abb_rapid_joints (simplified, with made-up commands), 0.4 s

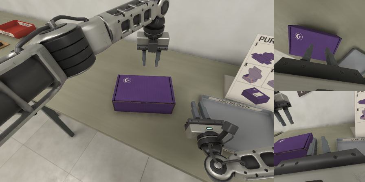R joints 51 56 -120 128 -56 -95 117, 382 -223 123, 100 -5 -6, -5 -100 0, 16. L joints 85 -14 -75 33 74 -94 42, 551 -56 186, 0 0 -100, -5 -100 0, 40. Torso joints 467. Base. Head 0 50. Camera 117 0 516, 65 0 -76, 0 -100 0
T_ROB_R: MoveAbsJ [51.0,56.4,-119.6,127.8,-56.1,-95.0,117.3], v10, fine, tool0;
T_ROB_R: g_MoveTo 16.2;
T_ROB_L: MoveAbsJ [84.7,-13.6,-75.2,32.6,73.8,-94.2,42.2], v10, fine, tool0;
T_ROB_L: g_MoveTo 39.9;
Set_torso [466.7];
Set_base [0.0,0.0,0.0];
Set_head [0.1,49.8];

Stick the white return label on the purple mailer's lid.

T_ROB_R: MoveAbsJ [51.0,56.5,-119.6,127.9,-56.2,-95.0,117.3], v10, fine, tool0;
T_ROB_L: MoveAbsJ [84.7,-13.5,-75.2,33.0,73.8,-94.3,42.4], v10, fine, tool0;
Set_base [-3.4,0.0,-1.4];
